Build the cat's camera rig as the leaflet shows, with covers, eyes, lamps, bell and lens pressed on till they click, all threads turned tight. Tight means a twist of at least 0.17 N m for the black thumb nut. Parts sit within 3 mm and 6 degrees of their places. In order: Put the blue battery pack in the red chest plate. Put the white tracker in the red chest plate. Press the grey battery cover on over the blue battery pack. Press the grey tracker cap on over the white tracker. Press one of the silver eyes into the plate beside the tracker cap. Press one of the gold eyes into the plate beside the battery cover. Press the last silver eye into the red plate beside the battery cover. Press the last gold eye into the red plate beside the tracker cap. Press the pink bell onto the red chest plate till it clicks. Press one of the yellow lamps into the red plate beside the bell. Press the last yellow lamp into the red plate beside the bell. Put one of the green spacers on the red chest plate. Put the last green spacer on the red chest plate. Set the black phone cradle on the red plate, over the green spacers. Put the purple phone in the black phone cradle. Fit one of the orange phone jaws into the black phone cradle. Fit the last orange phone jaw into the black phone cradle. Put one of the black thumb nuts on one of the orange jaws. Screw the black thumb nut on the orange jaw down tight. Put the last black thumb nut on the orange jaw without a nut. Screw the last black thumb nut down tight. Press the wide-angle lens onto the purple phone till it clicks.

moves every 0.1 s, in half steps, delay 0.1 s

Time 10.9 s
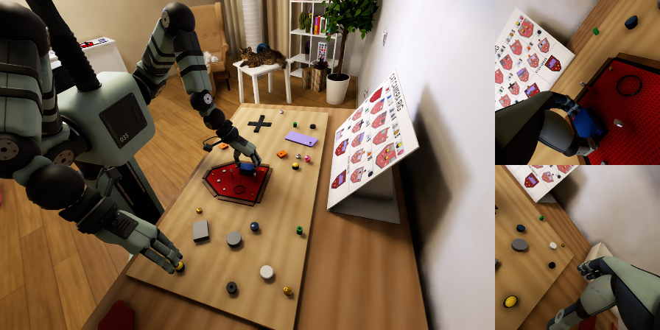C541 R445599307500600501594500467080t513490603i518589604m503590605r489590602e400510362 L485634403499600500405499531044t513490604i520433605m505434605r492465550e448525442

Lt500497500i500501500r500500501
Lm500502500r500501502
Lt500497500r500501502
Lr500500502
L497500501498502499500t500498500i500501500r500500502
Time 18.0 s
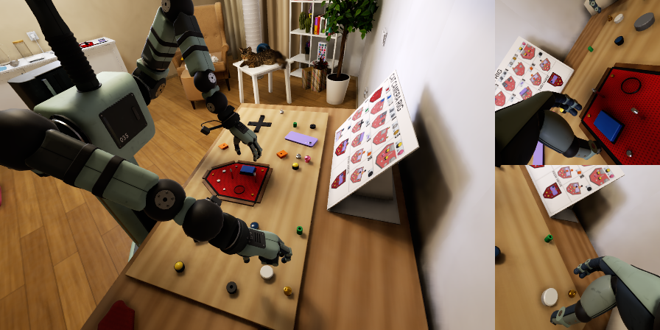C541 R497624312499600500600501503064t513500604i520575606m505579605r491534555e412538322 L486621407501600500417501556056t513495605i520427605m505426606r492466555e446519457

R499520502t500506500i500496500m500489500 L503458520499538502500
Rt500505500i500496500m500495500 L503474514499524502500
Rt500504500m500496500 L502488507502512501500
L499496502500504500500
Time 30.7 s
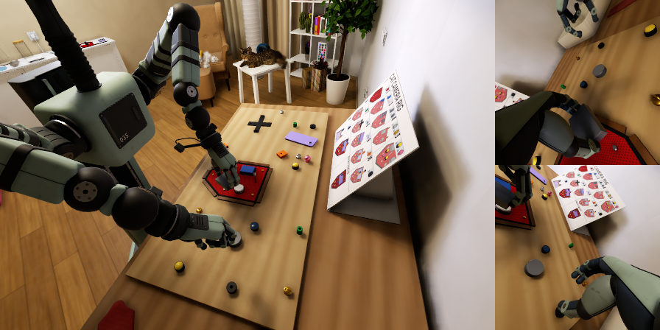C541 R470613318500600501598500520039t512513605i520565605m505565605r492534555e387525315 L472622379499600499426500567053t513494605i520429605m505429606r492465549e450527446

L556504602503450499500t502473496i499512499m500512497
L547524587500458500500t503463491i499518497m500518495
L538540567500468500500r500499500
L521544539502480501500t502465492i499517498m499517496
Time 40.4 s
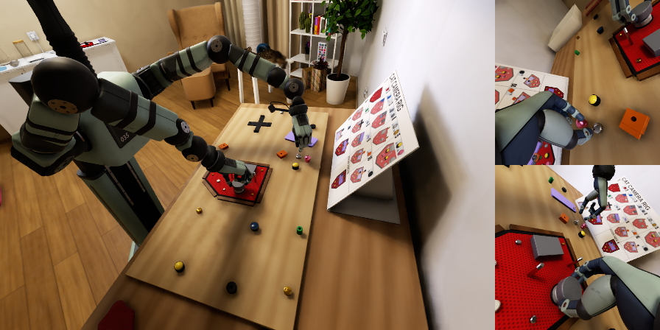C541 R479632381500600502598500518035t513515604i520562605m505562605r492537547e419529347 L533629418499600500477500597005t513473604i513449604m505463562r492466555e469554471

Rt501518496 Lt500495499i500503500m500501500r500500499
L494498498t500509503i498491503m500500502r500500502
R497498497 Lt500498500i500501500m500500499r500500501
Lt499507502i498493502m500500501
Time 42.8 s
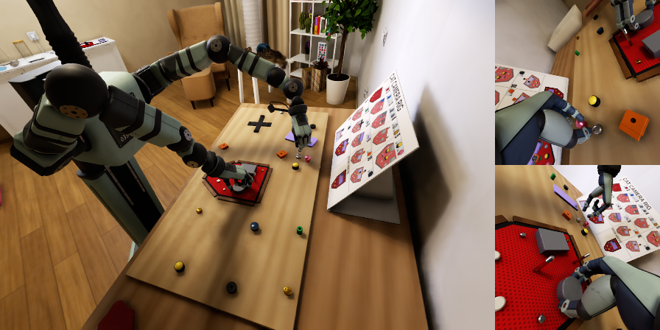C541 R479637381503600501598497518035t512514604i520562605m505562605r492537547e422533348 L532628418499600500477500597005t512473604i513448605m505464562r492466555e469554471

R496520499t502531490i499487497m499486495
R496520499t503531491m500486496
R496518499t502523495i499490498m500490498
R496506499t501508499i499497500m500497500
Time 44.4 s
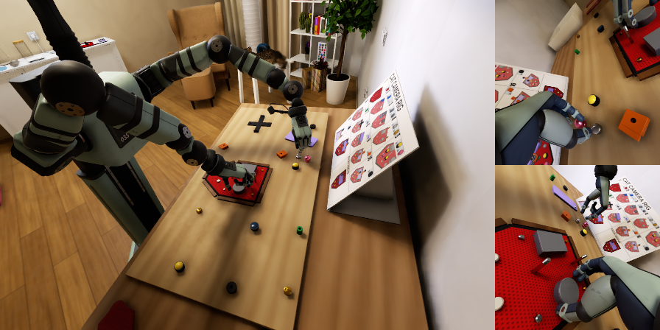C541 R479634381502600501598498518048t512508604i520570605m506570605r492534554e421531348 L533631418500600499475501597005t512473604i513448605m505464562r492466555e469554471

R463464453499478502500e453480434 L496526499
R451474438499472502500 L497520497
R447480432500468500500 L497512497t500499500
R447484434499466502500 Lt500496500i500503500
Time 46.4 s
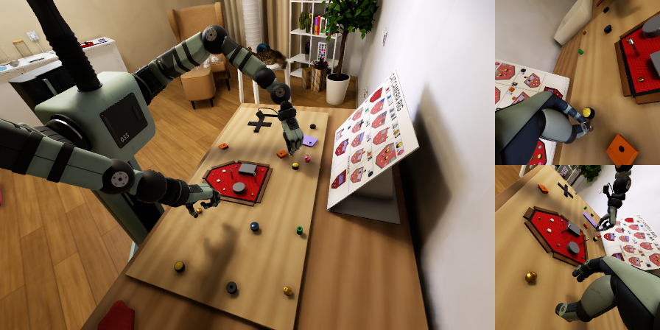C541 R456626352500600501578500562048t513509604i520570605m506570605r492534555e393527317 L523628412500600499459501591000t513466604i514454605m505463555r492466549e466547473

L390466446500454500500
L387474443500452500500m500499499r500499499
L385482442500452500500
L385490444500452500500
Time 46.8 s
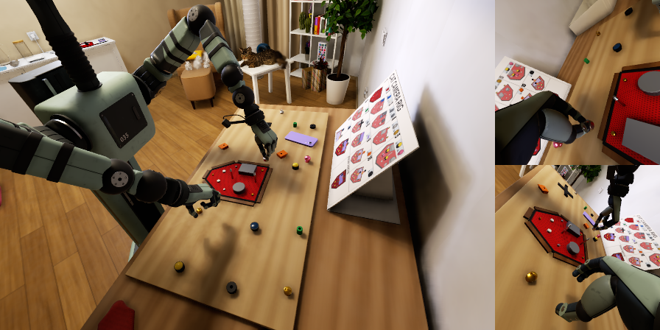C541 R456626352500600500578500562048t513509604i520570605m506570605r492534555e393527317 L499621400500600499430501571000t513466604i514454605m505463554r492465548e458532470

L385504444500452500500
L388516445500452500500
L401532452499458502500
L419542461499466502500
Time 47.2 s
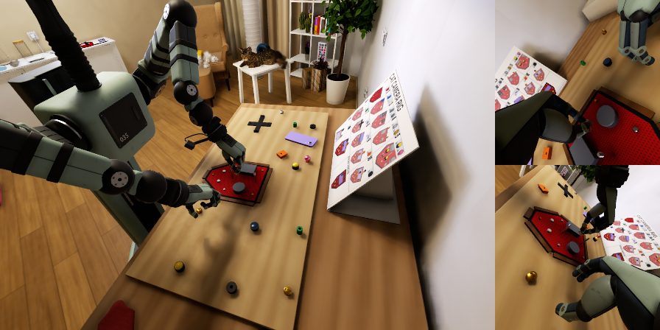C541 R456626352500600501578500562048t513509604i520570605m506570605r492534555e393527317 L475623387501600499410501543000t513466604i514454605m506462553r492464548e448524447

R501498503498498499500 L448544475500476500500
L472536489500486500500
R499498504500500500500 L488520497
hold
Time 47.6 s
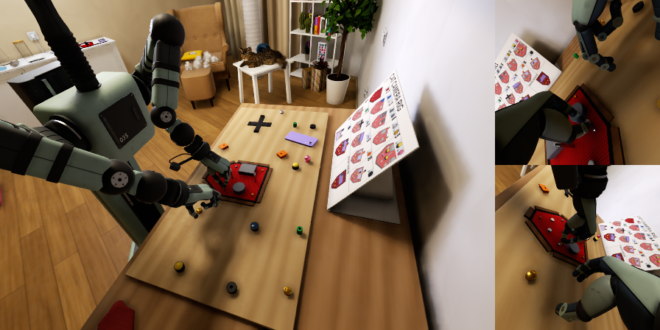C541 R457626352500600500578500563048t513509604i520570605m506570605r492534555e393527317 L465632382501600500404501529000t513466604i514454605m506462553r492464548e442529428

hold
hold
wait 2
L500500504
hold
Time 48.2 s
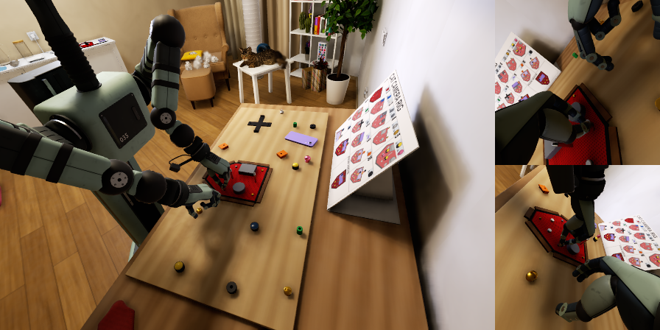C541 R456626352500600500578500562048t513509604i520570605m506570605r492534555e393527317 L465632382501600500404501529000t513466604i514454605m506462553r492464548e442530428

hold
hold
L498500506497494497500
L497502507498490495500
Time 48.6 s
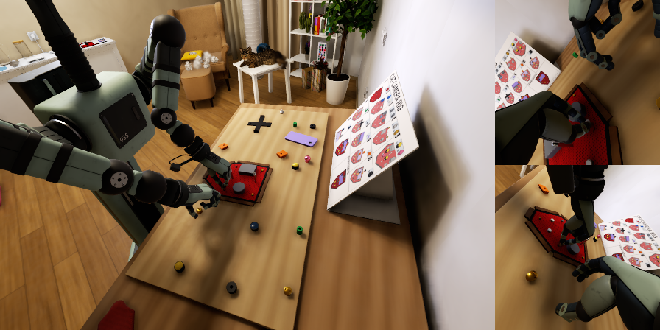C541 R456626352500600500578500562048t513509604i520570605m506570605r492534555e393527317 L465632382501600499404501528000t513466604i514454605m506462553r492464548e442530428

L498502506498490495500e504514491
L497504503497492497500
L499508502e516518498
L499508502e519520501
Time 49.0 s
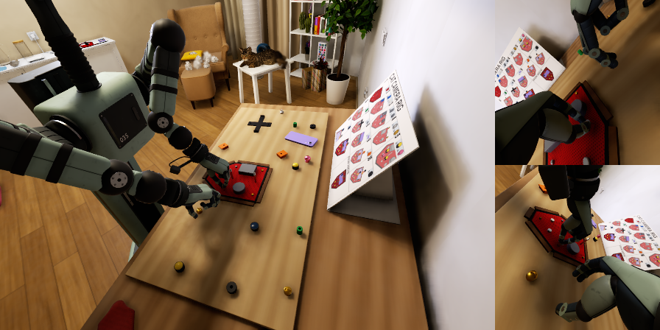C541 R456626352500600500578500562048t513509604i520570605m506570605r492534555e393527317 L465633383504600498402504521000t513466604i514454605m506462553r492464548e442532426

L499510504
L499510502
L499510502
L497512503
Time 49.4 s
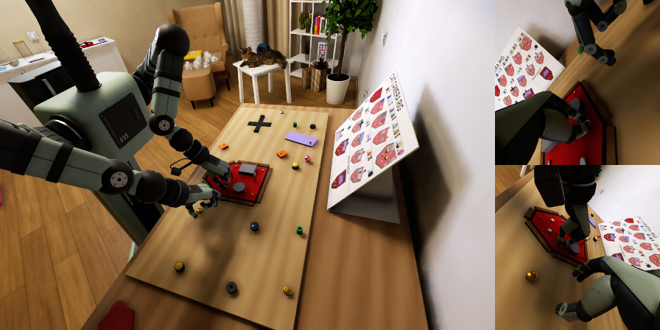C541 R456626352500600500578500562048t513509604i520570605m506570605r492534555e393527317 L465635383504600497402505521000t512466604i514454605m506462553r492464548e445534426

L499516504
L499518504e515520500
Le519524501
Lt501494498i501505498m500500501r500500501
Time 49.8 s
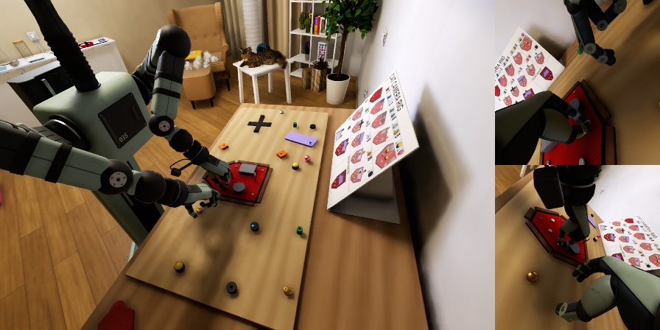C541 R456626352500600500578500562048t513509604i520570605m506570605r492534555e393527317 L465635383505600497402505521000t512467604i514454605m506462553r492464548e446536426

L499508504t501497499i501502499m500500502r500501502e510510502
L499500504t501503500i500498500m500501505r500501505e507504505
L499498504t500507501i499495501m500501507
L497498503t500507501i499494501r500501505
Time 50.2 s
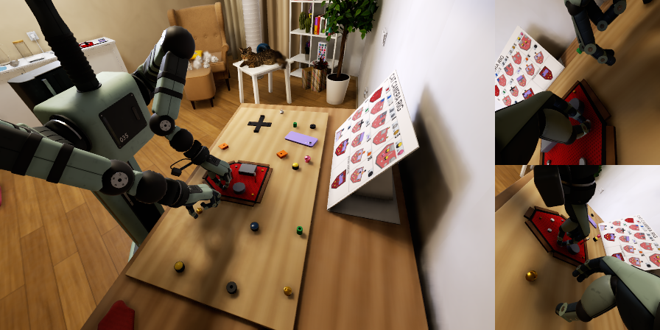C541 R457626352500600500578500562048t513509604i520570605m506570605r492534555e393527317 L465635383504600498402504521000t513468604i514453604m506463557r492466551e447537427

Lt499507501i499496501m500500504
Lt500503500
Lr500500501
Lt500499500
Rt500499500i500501500
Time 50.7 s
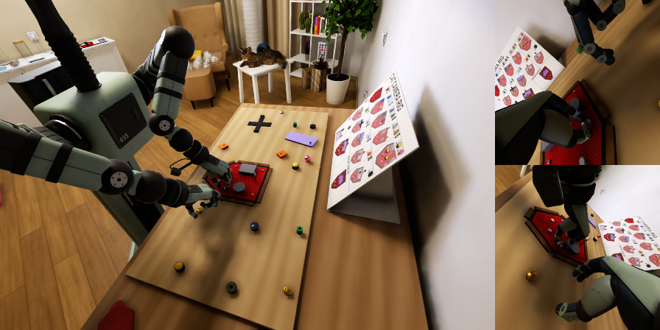C541 R456626352500600500578500562048t513509604i520570605m506570605r492534555e393527317 L465635383504600498402504521006t513474604i513448606m506463562r492466555e447537427

Rt500495501i499506501m499490496
Rt500489501i496513501m498474483
Rt500484499i495516499m499470468
Rt500486498i494512497m501479465
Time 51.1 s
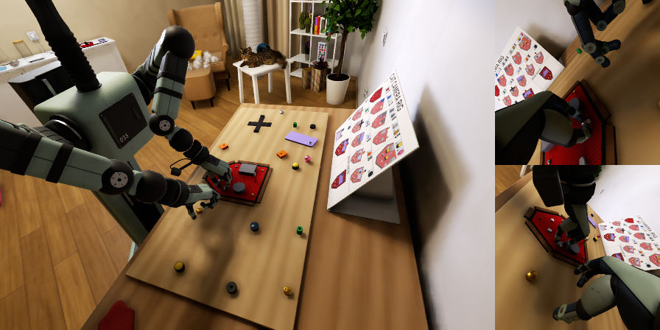C541 R456626352500600500578500562052t513501606i517580607m503551594r492534555e393527317 L465635383504600498402504521005t513473605i513448606m506463562r492466555e447536427

Rm501492479
Rm501498492
Rm500500495
Rm500500496
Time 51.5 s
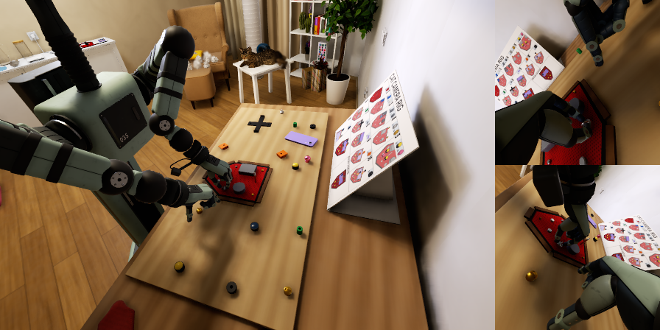C541 R456626352500600500578500562058t513490603i513586605m505537566r492534555e393527317 L465635383504600498402504521005t513473605i513448606m506463562r492466555e447536427

L499486502
L500464504
R493500508t500503501i500497500 L510448523500496500500t500501500
R482500519t500506501i500493500 L527442556502488501500
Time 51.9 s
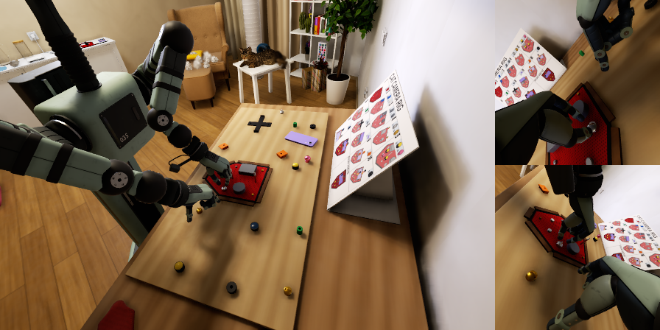C541 R456626352500600500578500562059t513490603i513585605m505537563r492534555e393527317 L465630383504600498402505521005t513473605i513448606m506463562r492466555e447534429

R472502532500502500500t500509501i500491500 L542452585501482503500
R462506541t500511500i500492499 L551468604499478502500
R463510539499502502500t500511500i500492499 L555482610500476500500e529488591
R474512528t500511500i500491500 L555490610502476501500
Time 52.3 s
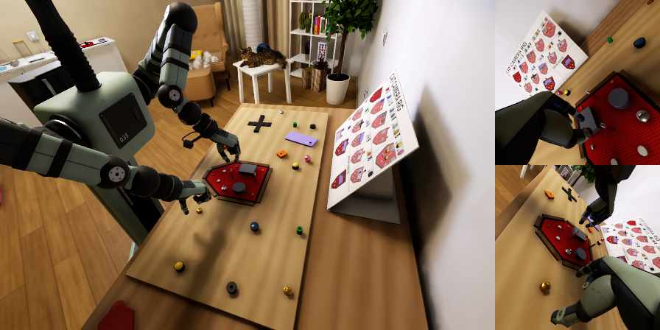C541 R450627359500600501579500562042t513501605i513574605m505537563r492534555e392526318 L475621403503600498400504507006t512474605i513448606m506463562r492466555e449526445

R485510516t500511500i500490500 L555494610501478503500
R491504507t500511500i500489500 L555496610502478501500
Rt500509500i500489500 L555502610500476500500
Rt500509500i500489500 L555502610500476500500e511520592
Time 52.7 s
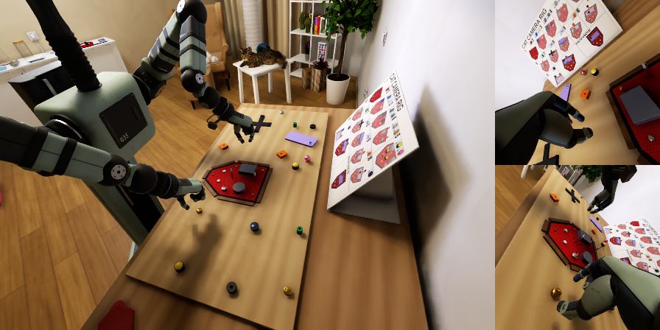C541 R447629362499600500579500561023t513514605i513562605m505537563r492534555e393526318 L487620427503600500401502489006t512474605i513448606m506463562r492466555e453525466

Rt500509500i500495500 L555504612502476501500e506526593
Rt500504500 L555506610502476501500
Rt500504499i500494499m500500499 L555508610500476500500
Rt500501500i500498500m501500500 L555508610500478500500
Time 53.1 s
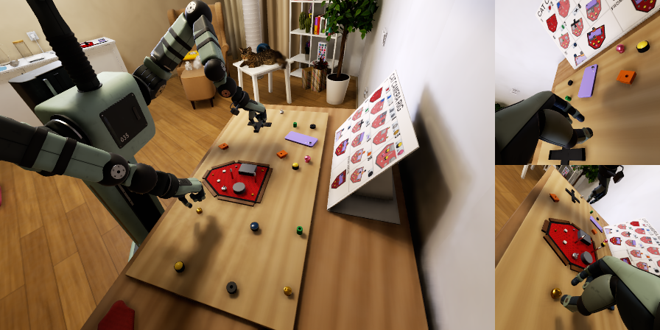C541 R447629362499600500579500561011t513522605i513555605m505537562r492534555e393526318 L500621451502600500404501471006t512474605i513448606m506463562r492466555e454530486

Rt500504500m501500500 L554510609500478500500
Rt500503499i500498499m499500500 L554510607500476500500
Rt500501500i500501500m499500500 L556510608502476501500
Rt500501500i500499500 L554512607502478501500e499534536
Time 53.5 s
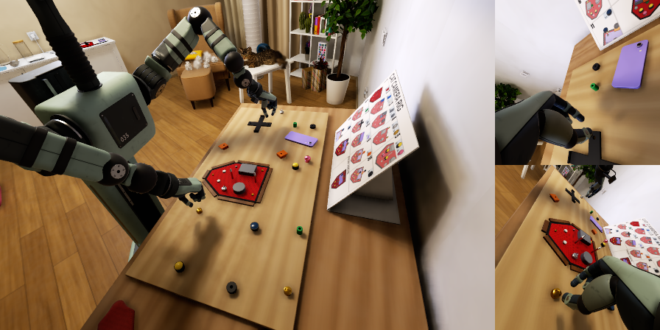C541 R447629362499600500579500561005t513526604i513551605m505537562r492534555e393526318 L512624476501600500411500455006t512474605i513448606m506463562r492466555e451536500

Rt500504499i500496499m500500499r500500499 L550512602500478500500
Rt500507498i501493498m500500497r500500497 L545512593500480500500
Rt500499500i500501500m500500501r500500501 L535510574500484500500
Ri499505501 L525506551501490498500
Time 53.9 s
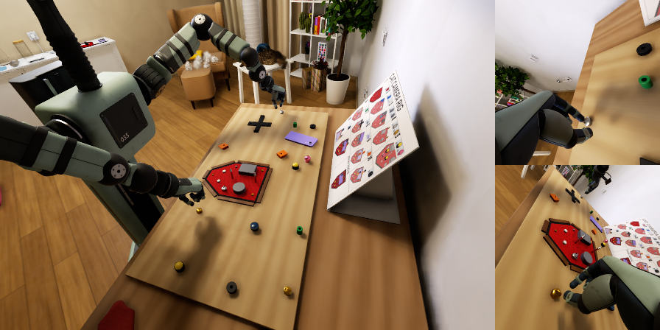C541 R447629362499600500579500561000t513530603i514547604m505537560r492534553e393526318 L523627498499600499419499441006t512474605i513448606m506463562r492466555e451542507

Rt500496502m500500502r500500502 L514502529501494498500
Rt500499501
L497498501
hold
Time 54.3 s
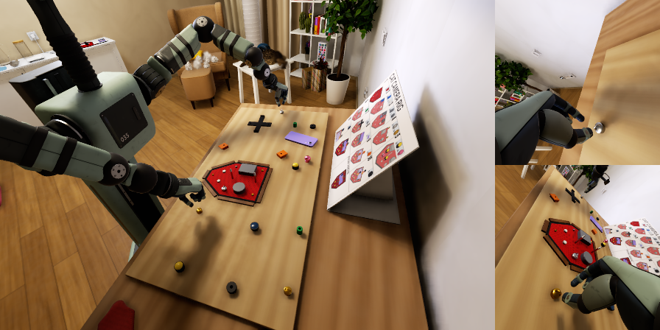C541 R447629362499600500579500561006t513526605i513552605m505537563r492534555e393526318 L526628503500600499421499438006t512474605i513448606m506463562r492466555e452544507

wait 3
L497496497
hold
L497498497
hold
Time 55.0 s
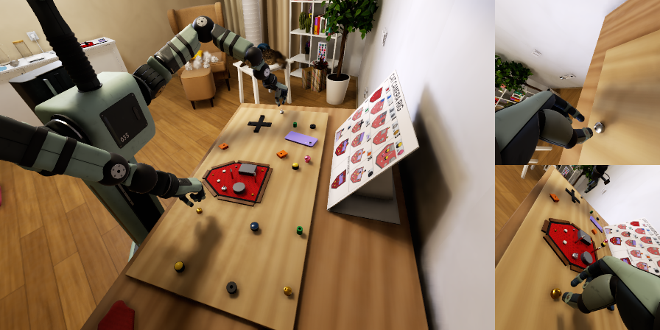C541 R447629362499600500579500561005t513526605i513552605m505537563r492534555e393526318 L526628503500600499421500438006t512474605i513448606m506463562r492466555e451544507

hold
R500514500503504499500 L498512499500506500500
R500530500503506499500 L501526498500512500500
R500534500500504500500 L501532498500510500500
R500528500500502500500 L500528500500506500500
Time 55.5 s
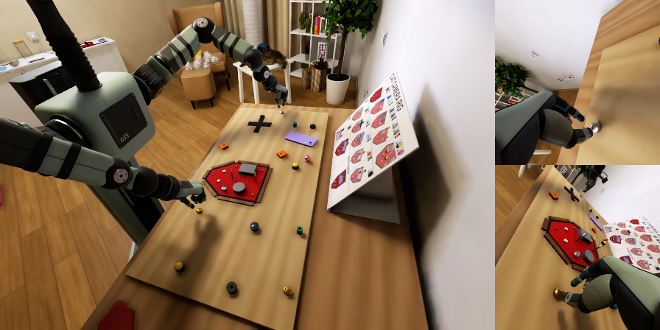C541 R447632362499600501580500559005t513526605i513552605m505537563r492534555e395528317 L526631502500600499419499442006t512474605i513448606m506463562r492466555e452546508

R497520501 L497520501
R496512499 L496510499
R496506499 L496502499
hold
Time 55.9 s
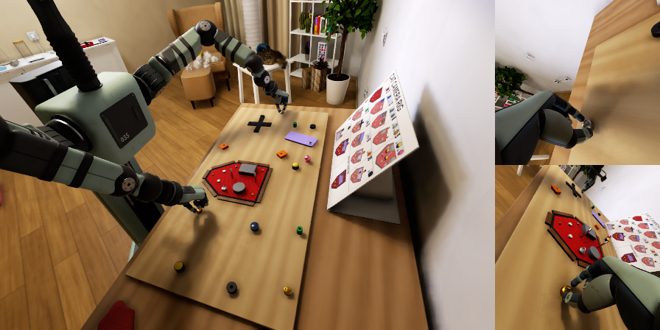C541 R447637362499600501581500559005t513526605i513552605m505537563r492534555e399532317 L526636502499600499417499444006t512474605i513448606m506463562r492466555e453548508

hold
Rt500502500i500500501 Lt500497500i500503500
Rt500506500i501497501 L498498499t500494500i501506500
Ri501496500 Li501506500
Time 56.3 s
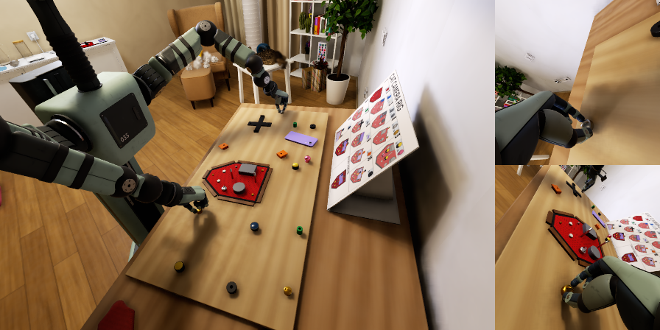C541 R447637362499600501581500559005t513527605i513553606m505537563r492534555e399532317 L526636502500600499417499444004t512473605i513449606m506463562r492466555e453548508

Rt500505500i501493500 Lt500494500i501507500
Rt500502499i500496499 Lt500494500i500502500
Rt501506497i501493497m500500498r500500499 Lt500494499i500501499
Rt501507497i501492496m500500497r500500497 Lt501495498i501506498
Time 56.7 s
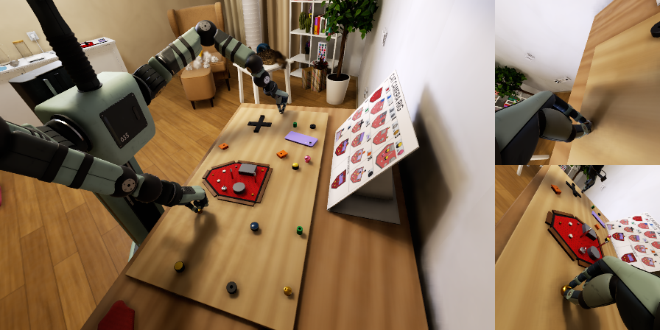C541 R447637362499600501581500559000t513531605i514548606m505537563r492534555e399532317 L526636502500600499417499444000t512468605i513453606m506463562r492466555e453548508

Rt500509498i501491498 Lt501492496i502511496m500500497r500500498
Ri501492498m500500497 Lt501493497
Rt500507498i501493498r500500498 Lr500500497
Rt501508497i501493497m500500497r500500498 Li501509497m500500497
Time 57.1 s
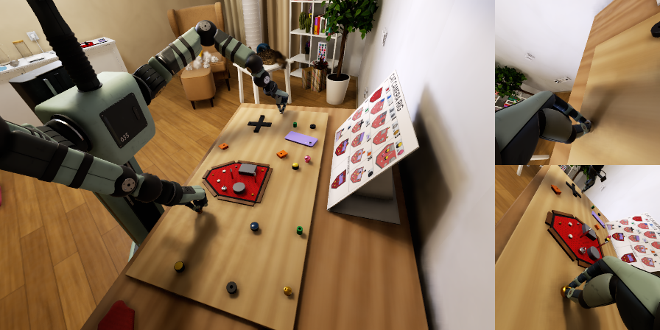C541 R447637362500600501581500559000t513533604i514546605m505537559r492534553e399532317 L526636502500600499417499444000t513467604i514455606m506463560r492466554e453548508

Rr500500498 Lr500500498
hold
R498502499t501507498m500500498r500500498e500508494 Lm500500497r500500498
Re491522475
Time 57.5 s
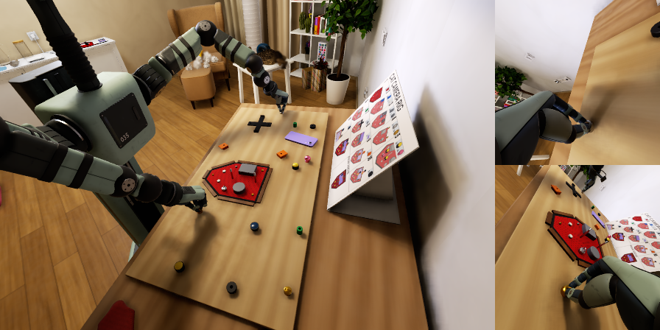C541 R447637362500600501581500559000t513533604i514546605m505537557r492534550e399532317 L526636502500600499417499444000t512467604i514455606m506463557r492466551e453548508

Re482538458 Lr500500498
Rm500501498r500501499e479546455 Lm500499498r500499498
Re478550457
Re481552462
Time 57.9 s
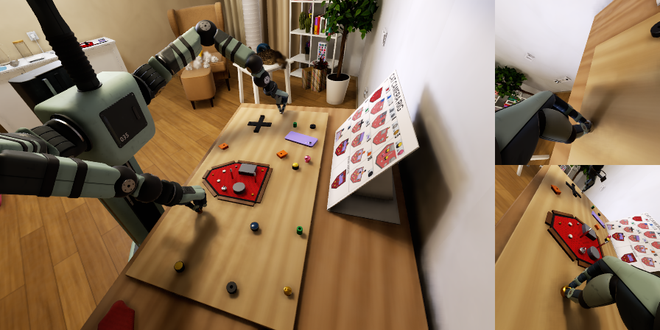C541 R447637362499600501581500559000t513533604i514546605m505537554r492534549e395538309 L526636502500600499417499444000t512467604i514455606m506462554r492466549e453548508

R498500499e483552467
Ri501493498r500501499e482552469 Lr500499499
Re486552475
Re490550481
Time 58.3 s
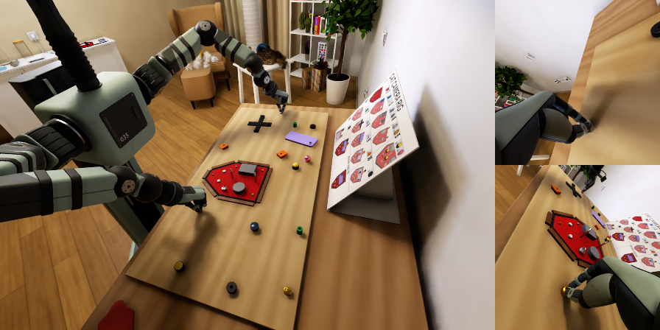C541 R447637362499600501581500559000t513533604i514545605m505538554r492535548e391549302 L526636502500600499417499444000t512467604i514455606m506462553r492465548e453548508

R500498500e491544484
R505488504501504498500e501522496
R516474513501510498500e516490508
R536460529500522500500e547466529
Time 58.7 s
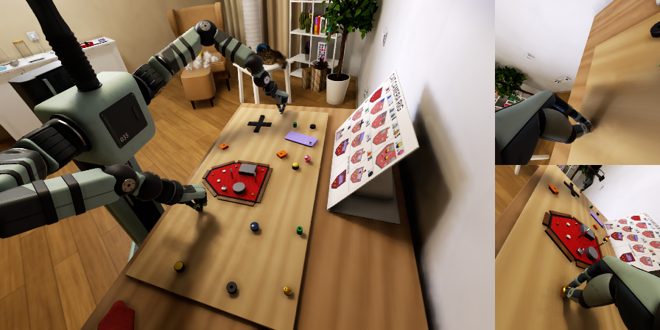C541 R448636363499600502582499557000t513533604i514545605m505538554r492536548e389557298 L526636502500600500417499444000t512467604i514455606m506462553r492464548e453548508

R556452544500534500500
R575448560499546497500
R591450570499554497500
R598456578501558498500
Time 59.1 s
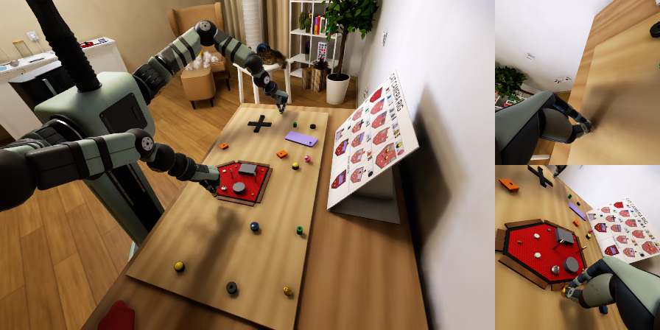C541 R462625373501600501595499531000t513533604i514545605m505538554r492536548e403547310 L526636502500600500417499444000t512467604i514455606m506462553r492464548e453548508

R600464578501560498500e595468647
R602484579501562498500e586496657
R600506578501562496500e575522663
R585534568501552496500e560552646
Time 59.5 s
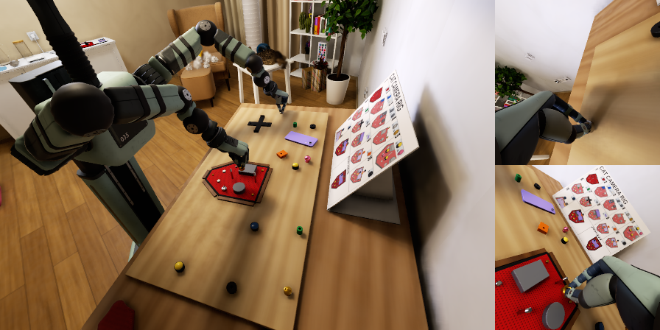C541 R485620391502600501599498486000t513533604i514545605m505538554r492536548e424539342 L526636502500600499417499444000t512468604i514456606m506462553r492464548e453548508

R567554554501542498500e545574619
R541556531499528497500e529568580
R519546512499514497500
R506526502
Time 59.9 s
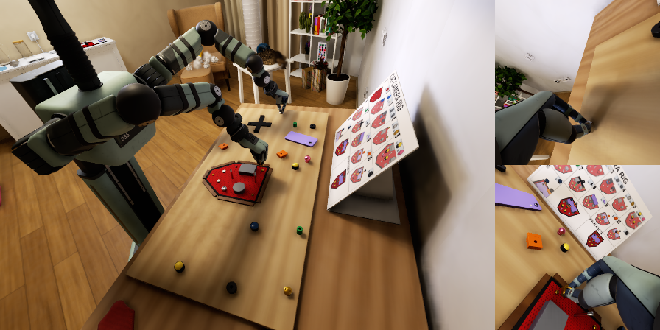C541 R498630402503600500592497460000t513533604i514545605m505538554r492536548e434551368 L526636503500600499417499444000t512468605i514456605m506462553r492464548e453548508

hold
hold
hold
R498502495501502498500
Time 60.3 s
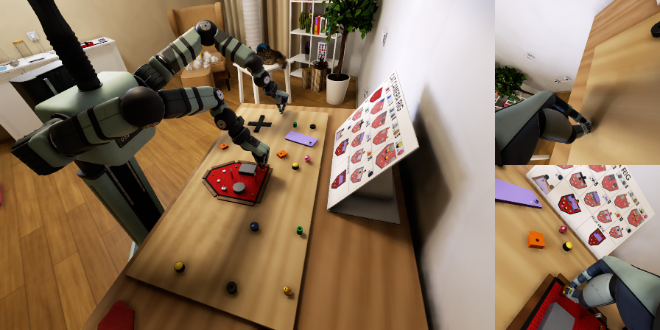C541 R499632402504600500591496459000t513533604i514545605m505538554r492536548e434554370 L526636502500600499417499444000t512468605i514456605m506462553r492464548e453548508

R496506494503502499500
R495508496
R497506497
R496508499
